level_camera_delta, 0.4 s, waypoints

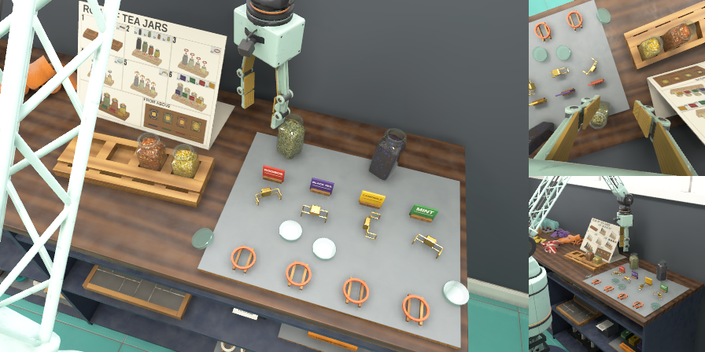R 22 655 724, -2 100 0, -73 -1 68, 84. Base. Camera 1656, 3 78 62, 100 -4 0

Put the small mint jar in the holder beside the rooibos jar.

R575501512500508498500 B500500500
